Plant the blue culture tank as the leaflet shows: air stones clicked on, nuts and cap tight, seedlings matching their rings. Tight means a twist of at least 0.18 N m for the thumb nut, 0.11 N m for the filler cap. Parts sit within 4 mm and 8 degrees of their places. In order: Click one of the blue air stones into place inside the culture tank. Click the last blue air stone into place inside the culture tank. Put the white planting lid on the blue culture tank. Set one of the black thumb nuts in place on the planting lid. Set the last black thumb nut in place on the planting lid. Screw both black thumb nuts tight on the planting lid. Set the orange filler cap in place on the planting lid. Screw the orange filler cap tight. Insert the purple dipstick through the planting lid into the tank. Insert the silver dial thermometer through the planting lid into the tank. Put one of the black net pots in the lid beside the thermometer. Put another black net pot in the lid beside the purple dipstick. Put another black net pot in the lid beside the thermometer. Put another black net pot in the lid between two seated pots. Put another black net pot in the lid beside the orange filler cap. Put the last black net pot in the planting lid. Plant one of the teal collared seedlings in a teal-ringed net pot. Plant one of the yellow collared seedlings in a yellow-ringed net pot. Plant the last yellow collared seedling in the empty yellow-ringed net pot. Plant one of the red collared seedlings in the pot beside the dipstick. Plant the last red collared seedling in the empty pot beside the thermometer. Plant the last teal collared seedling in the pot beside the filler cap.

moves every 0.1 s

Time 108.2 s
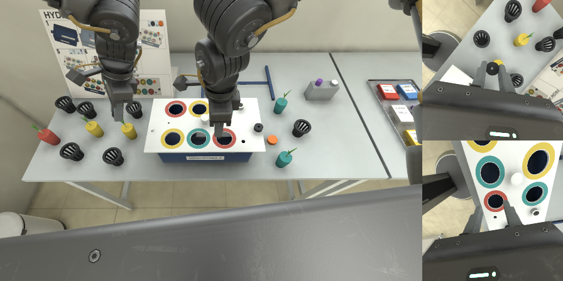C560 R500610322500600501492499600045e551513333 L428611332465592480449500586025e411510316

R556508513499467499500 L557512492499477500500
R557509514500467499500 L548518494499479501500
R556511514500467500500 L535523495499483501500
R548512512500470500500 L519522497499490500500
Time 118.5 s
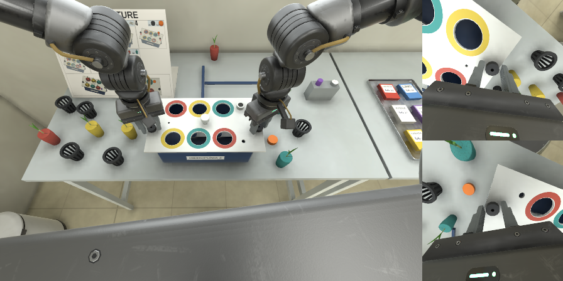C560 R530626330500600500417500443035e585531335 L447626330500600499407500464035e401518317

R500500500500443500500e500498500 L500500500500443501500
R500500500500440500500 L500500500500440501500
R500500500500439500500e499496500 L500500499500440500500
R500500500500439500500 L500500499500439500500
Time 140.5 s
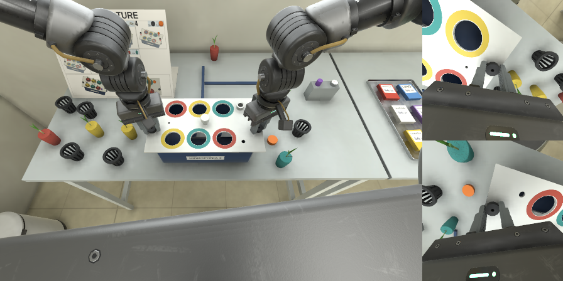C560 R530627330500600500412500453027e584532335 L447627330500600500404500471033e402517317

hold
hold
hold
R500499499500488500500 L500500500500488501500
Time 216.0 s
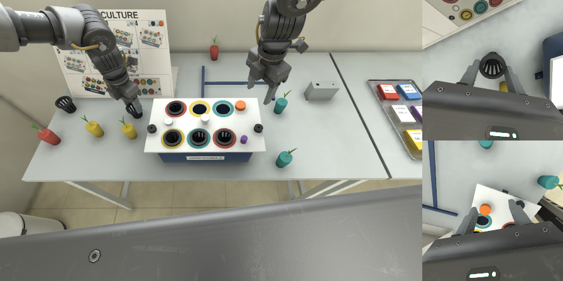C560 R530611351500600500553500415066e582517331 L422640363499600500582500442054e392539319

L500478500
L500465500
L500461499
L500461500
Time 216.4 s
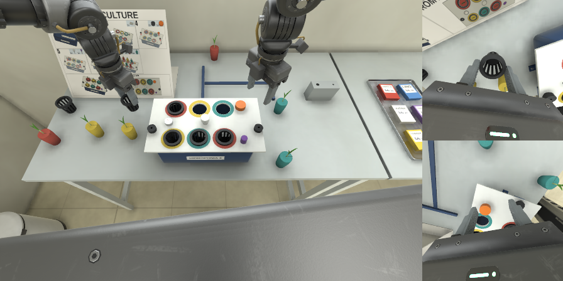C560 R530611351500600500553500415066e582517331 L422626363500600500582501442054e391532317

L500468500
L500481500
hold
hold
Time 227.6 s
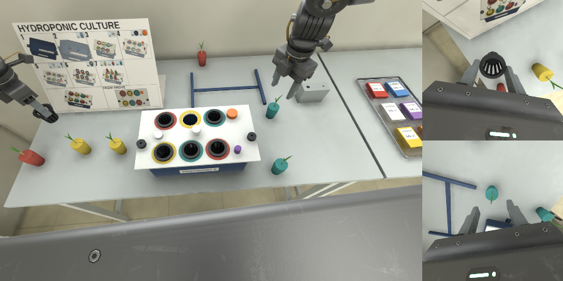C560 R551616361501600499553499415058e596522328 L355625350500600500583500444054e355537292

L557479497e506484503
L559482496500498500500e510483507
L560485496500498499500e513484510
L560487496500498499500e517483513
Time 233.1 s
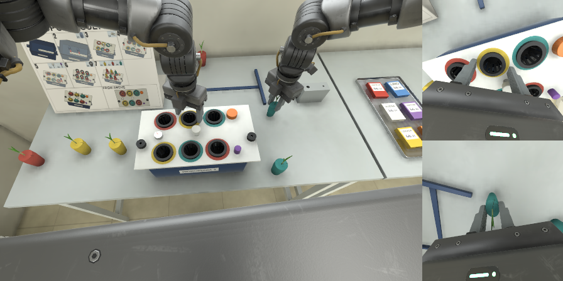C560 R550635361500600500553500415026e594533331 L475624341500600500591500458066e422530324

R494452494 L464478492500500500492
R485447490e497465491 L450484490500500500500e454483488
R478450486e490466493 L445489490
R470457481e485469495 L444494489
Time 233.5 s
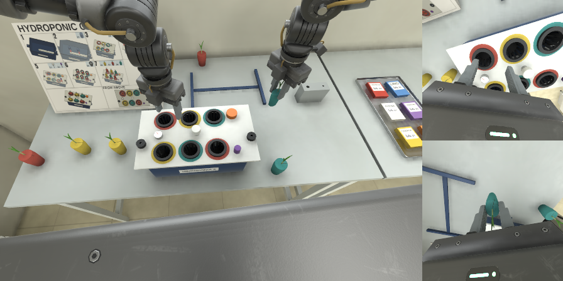C560 R546615358500600501553501415026e593521328 L459617338500600501591500458058e405523320

R466464476 L445495489
R461472472 L445497489
R458478470 L445497490
R454485469 L444498489
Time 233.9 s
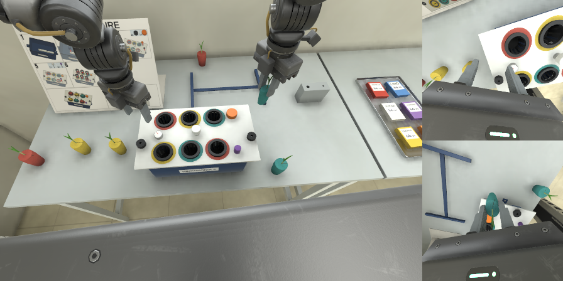C560 R531603348500600501553501415026e585512328 L437615334500600501591500458058e385522312

R453490469e463488505 L445498489
R452494468e459490505 L444498489
R453496468e457493504 L445499489
R453499467e456496504 L445500489
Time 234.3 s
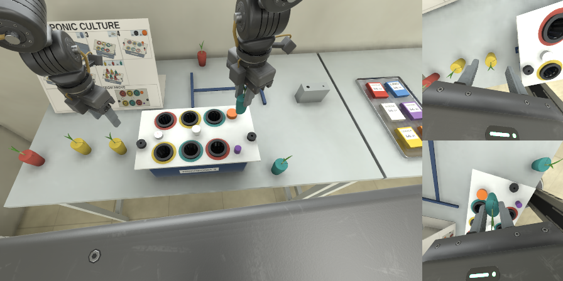C560 R513600336500600500553500415026e569508330 L416615330500600500591500458058e368523300

R453500467e453498502 L445499489
R453502467e451499501 L444500490
R453504468e448501498 L446502489
R453507468 L452504491
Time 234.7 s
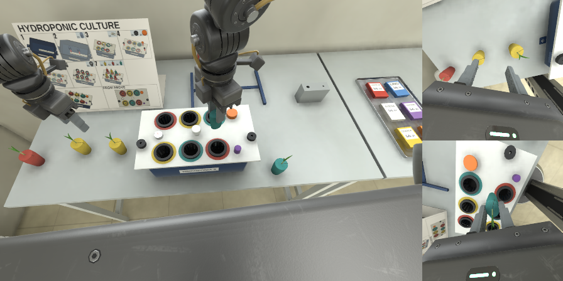C560 R494601323500600500553500415026e550507331 L394615327501600501591500458058e353525286

R455512470 L462506492
R464518475 L477505496
R475522483
R488516491
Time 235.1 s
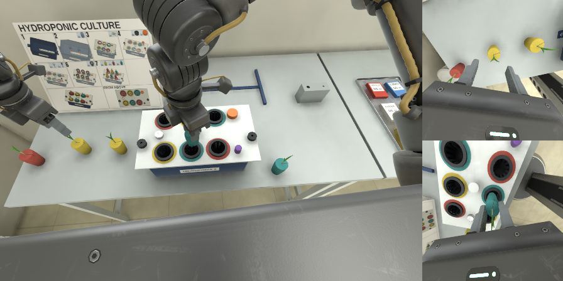C560 R479608313500600500553500415026e533512330 L384617325501600500591500458058e349528279

hold
R501501500
hold
hold
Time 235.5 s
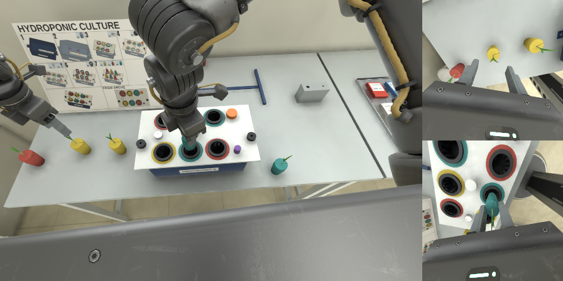C560 R478609312500600500553500415026e531514330 L383617325500600500591500458058e348528279

R499512500
R498525500
R499533500
R500531500500501500500e491521504
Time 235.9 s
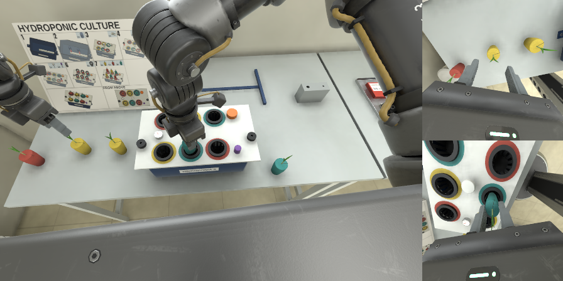C560 R477617312500600500554500416026e529520332 L384617325500600500591500458058e348528279

R501525500
R500518500500500500526
R500510499
R500505500
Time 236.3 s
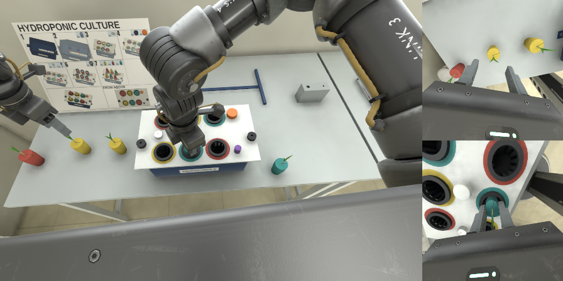C560 R478625312500600500553500415031e527525333 L384616325500600500591500458058e348527279

hold
hold
hold
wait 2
L501517499e502505505
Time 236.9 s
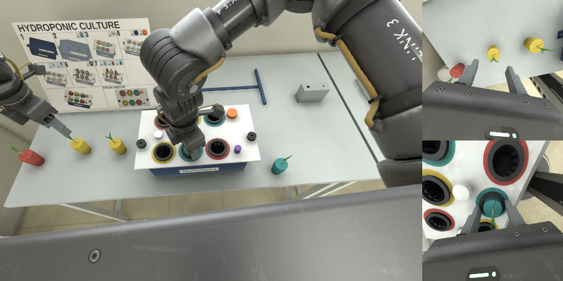C560 R477625312500600500553500415052e527525333 L384616325500600500591500458058e348527279

L502534499
L501545499
L500543500500500500500
L500535499
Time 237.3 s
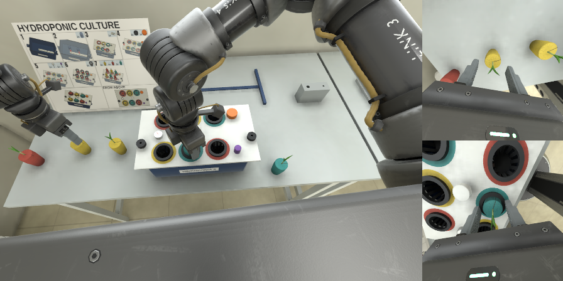C560 R478625312500600500553500415052e527525333 L384631324500600500591500458058e349535283

L500524499
L501513499
hold
hold
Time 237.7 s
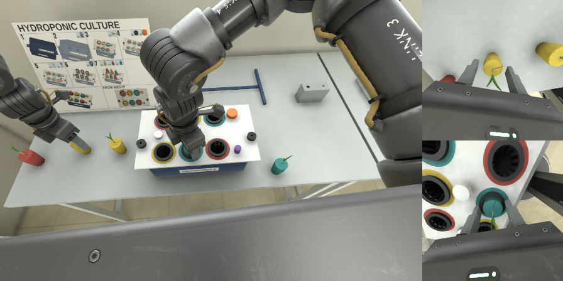C560 R477625312500600500553500415052e527525333 L384638324500600500591500458058e349539284

L500500500500500500464
hold
hold
hold
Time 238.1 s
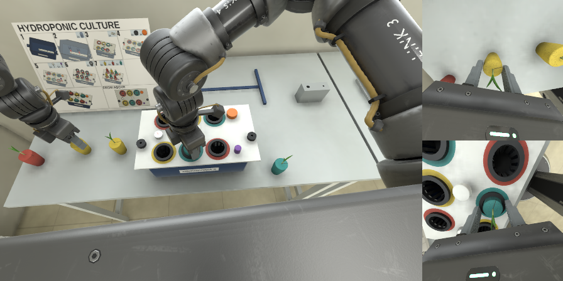C560 R478625312500600500553500415052e527525333 L384638324500600500591500458038e349539284

hold
hold
hold
L500500500
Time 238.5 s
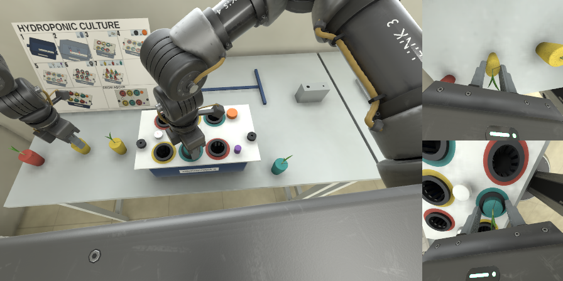C560 R478625312500600500553500415052e527525333 L384638324500600500591500458028e349539284

hold
L500500500500500500492
hold
hold
L500500500500500500504
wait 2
R500489500 L500489500
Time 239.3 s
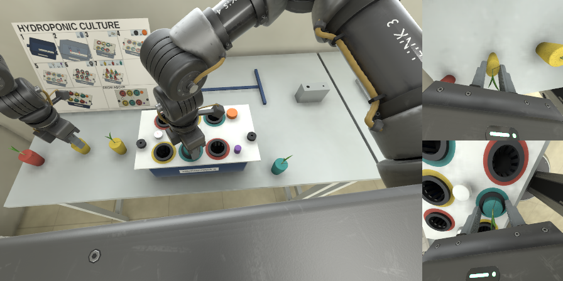C560 R478625312500600500553500415052e527525333 L384638324500600500591500458026e349539284

R501477499 L501477500
R501463499 L505460501
R503454498 L510450501
R505448497 L519446503
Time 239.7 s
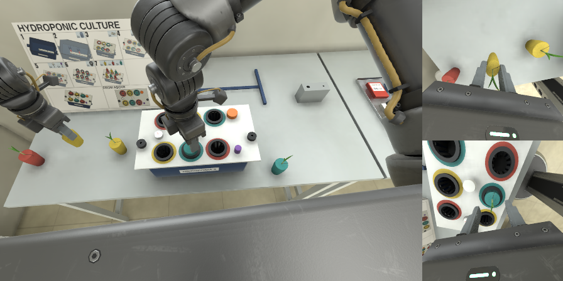C560 R478610312500600500553500415052e530516331 L386622325500600501591500458026e349532282

R509447496e518459487 L528449505e518464508
R513449494 L539456508e526461518
R519452491 L546464509e531465523
R527458487 L553473510
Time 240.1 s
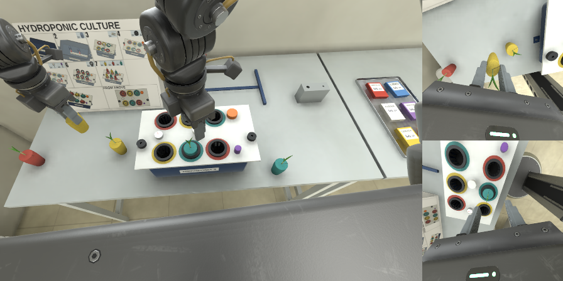C560 R484591309500600500553500415052e539501325 L402606327500600500591500458026e357519287

R534464483 L556480511
R540474480 L557486511
R543481479 L559490512
R539491481 L559494512e546490530
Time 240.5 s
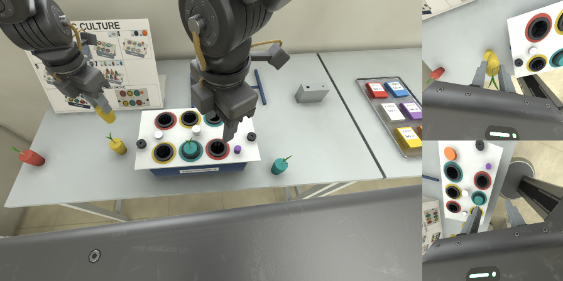C560 R499581301500600500553500415052e554493322 L424601332500600500591500458026e373513300

R532497484 L560497512
R519501490 L559499511
L558501511
R500501499 L558502512
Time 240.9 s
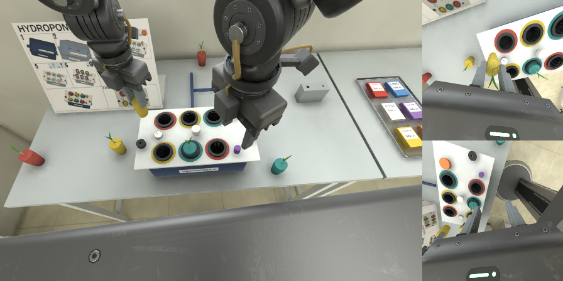C560 R505581298500600500553500415052e561492321 L447601336500600500591500458026e392511310

L558505512
L558508511e555505518
R501500500 L557511510
L547517509
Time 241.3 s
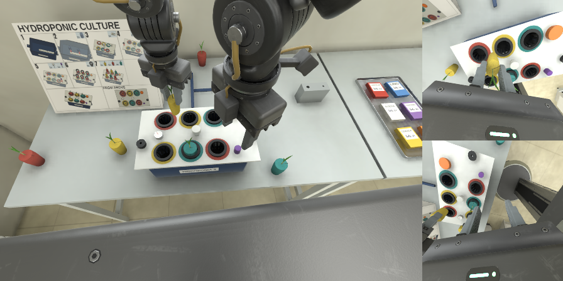C560 R505581298500600500553500415052e561492321 L469604340500600499591500458026e413513318

L534522507
L516518504
L505508501
R499500499501500500500
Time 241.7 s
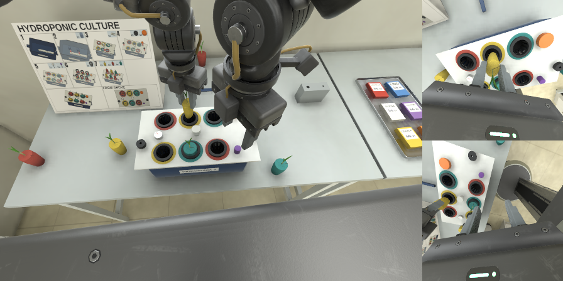C560 R505581298500600500553500415052e561492320 L476610341500600500591500458026e423518320

hold
hold
hold
R500500501 L499512501
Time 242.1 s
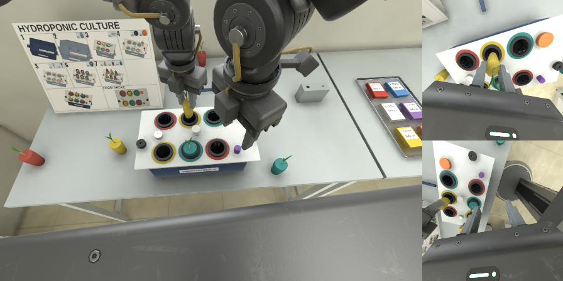C560 R505581298500600501553500415052e560492321 L476610341500600500591500458026e422518321

L499525501
L499532500
L500531500
L500525499
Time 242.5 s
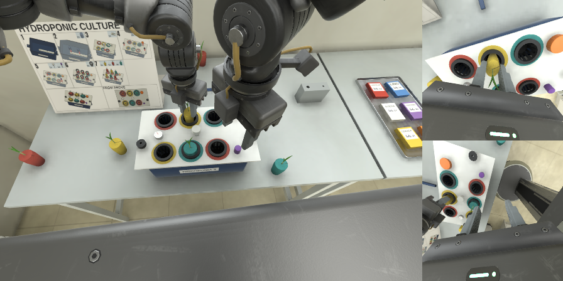C560 R505581298500600501553500415052e561492320 L476622341500600500591500458026e423525323

L500519499500500500526
L500510500
L500504500
hold
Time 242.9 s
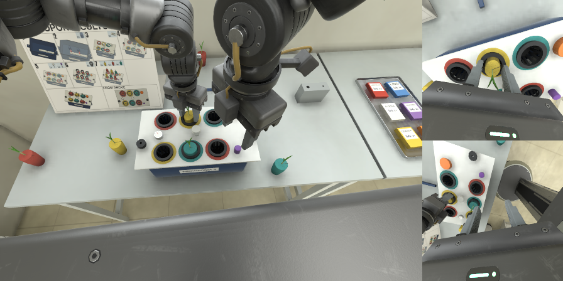C560 R505581298500600501553500415052e561492321 L476625341500600500591500458047e424529324

hold
hold
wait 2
L500490500
L498479498
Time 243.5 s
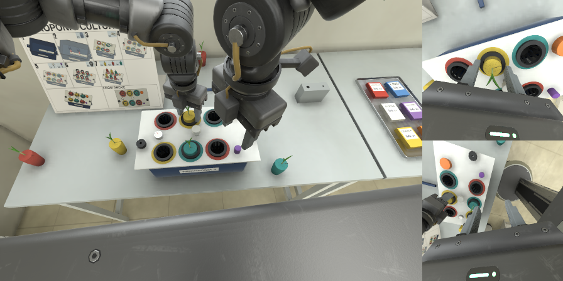C560 R505581298500600500553500415052e561492320 L476623341500600500591500458052e423529324

L488472488
L477474476500500500506e473476490
L467483467
L462491463
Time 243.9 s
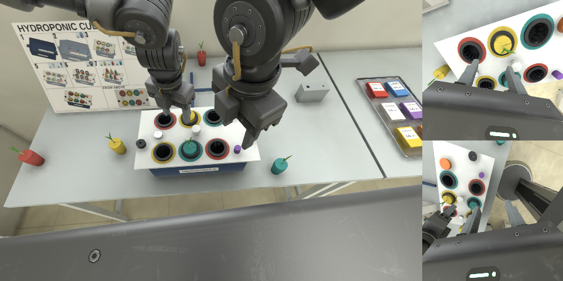C560 R505581298500600500553500415052e561492321 L466614332500600500591500458058e414520321

L459497464500500500500
L456499467
L452499474
L448499482
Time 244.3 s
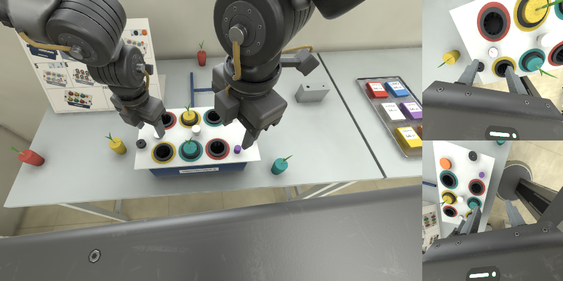C560 R505581298500600500553500415052e561492320 L449614321500600501591500458058e396519316

L445500492e449499476
L444500500e450500473
L445501506e453503472
L447502510e456506472
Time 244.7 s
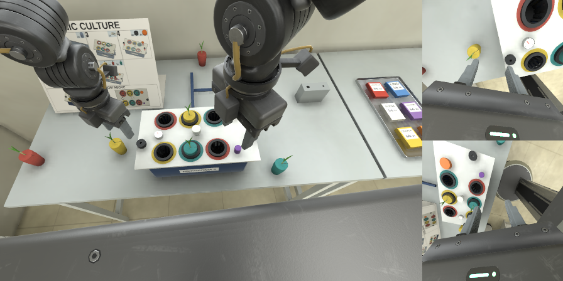C560 R505581298500600501553500415052e561492321 L427614321500600500591500458058e377519306

L455506510e465508477
L464509508
L479507504
hold
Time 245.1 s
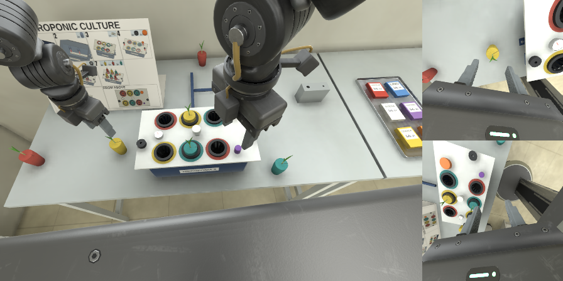C560 R505581298500600501553500415052e561492321 L415617324500600500591500458058e366523298

L500500500
hold
hold
L500517500
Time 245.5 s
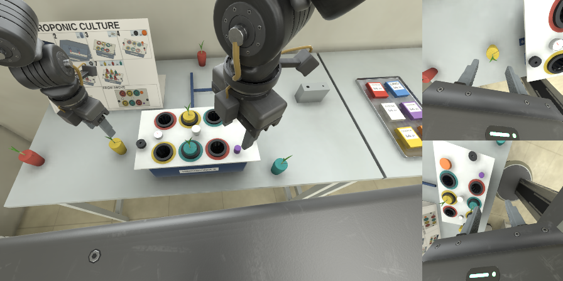C560 R505581298500600501553500415052e561492321 L415617324500600500591500458058e366523299

L500535500
L501545500
L501544501
L500535500e503523508
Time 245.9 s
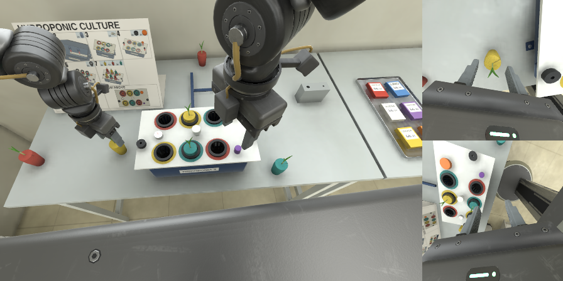C560 R505581298500600500553500415052e561492320 L415634324500600500591500458058e367533303

L500525500501500500464
L500512500
L501505500
L500501500
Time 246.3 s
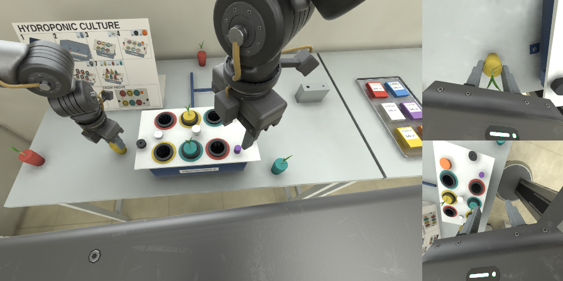C560 R505581298500600501553500415052e561492321 L415638324500600500591501458037e367538304

hold
hold
hold
hold
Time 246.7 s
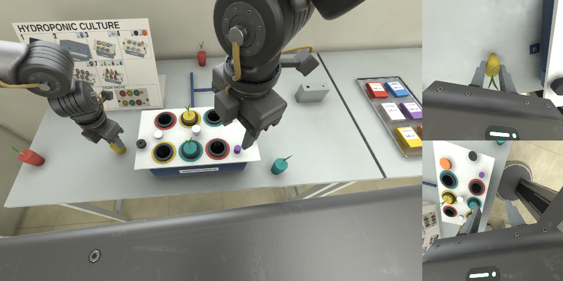C560 R505581298500600501553500415052e561492321 L415638324500600501591501458028e367538304

hold
hold
L500489500499500500493
L500477500
L502460500500503499504
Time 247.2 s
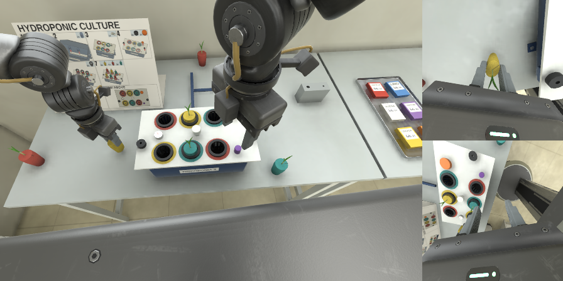C560 R505581298500600500553500415052e561492320 L415633324500600500590500457027e367535303

L505450498500505499500
L511444496500507500500e505459491
L518446495499507501504e512458495
L530453492499507500500e521462501
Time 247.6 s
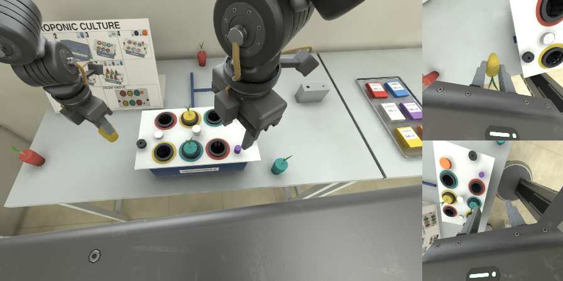C560 R505581298500600501553500415052e561492321 L420612323500600500586500450026e368521300

L540463489499507500500
L550478486500507500500
L554492484500507500500
L557502483500507499500
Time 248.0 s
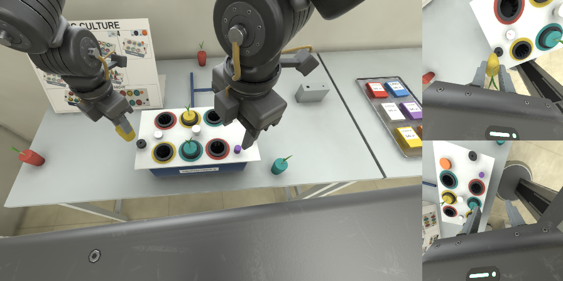C560 R505581298500600501553500415052e561492321 L439604317500600500581500442026e381511305

L556507484499507499500e551498526
L548512486499506499500
L538513489500505500500
L522510493
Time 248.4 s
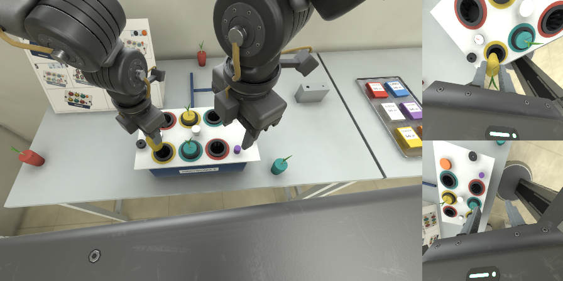C560 R505581298500600500553500415052e560492321 L457609311500600500576500435026e400512314

L508504497
L500500499500500499500
hold
hold
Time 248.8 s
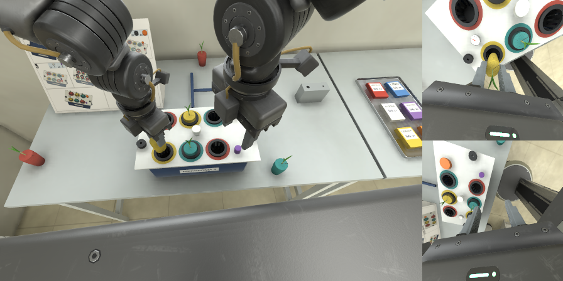C560 R505581298500600501553500415052e561492321 L458609311501600500576499435026e403513315

L501513500
L501527500
L500534500
L500532500
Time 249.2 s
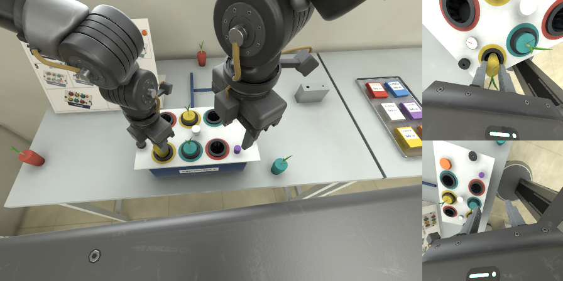C560 R505581298500600501553500415052e560492320 L458619311501600500576499435026e404520318

L500525500
L500518500501500500527
L500510500e503505502
hold
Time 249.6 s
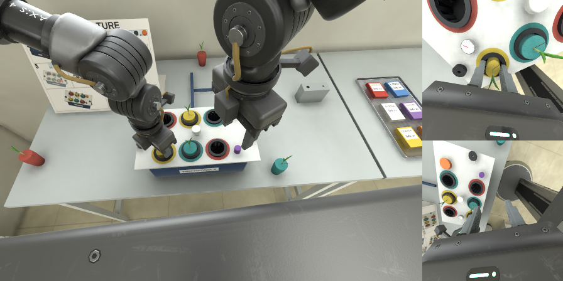C560 R505581298500600501553500415052e561492321 L458626311500600500576500435039e405527321

hold
hold
hold
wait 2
L500490500
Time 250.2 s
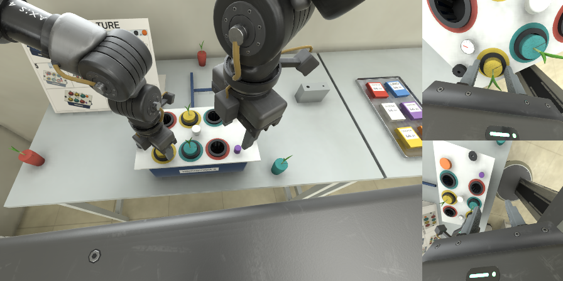C560 R505581298500600501553500415052e561492320 L458625311501600500576500435053e405526321

L500477500
L500463501
L499454502
L498449505
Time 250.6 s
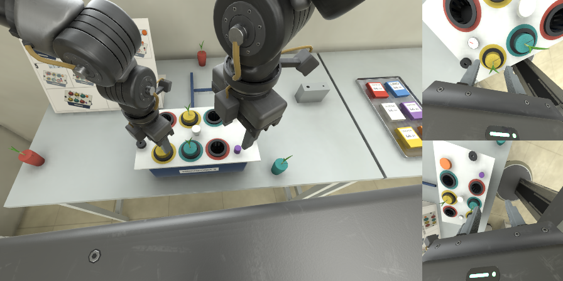C560 R505581298500600500553500415052e561492320 L458613312501600501576500435053e403516317

L497451509499500501500
L493465521e489475484
L489483532e490489491
L487507539
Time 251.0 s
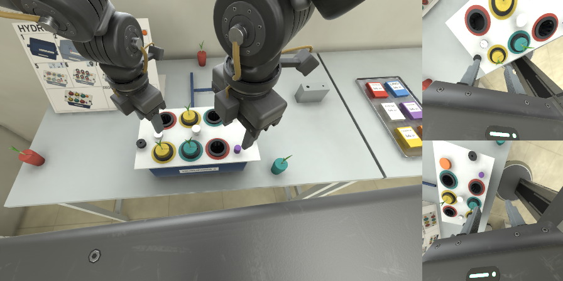C560 R505581298500600501553501415052e561492321 L455599319500600500576500435053e398506311

L487525538
L489533531
L492530522
L496519511
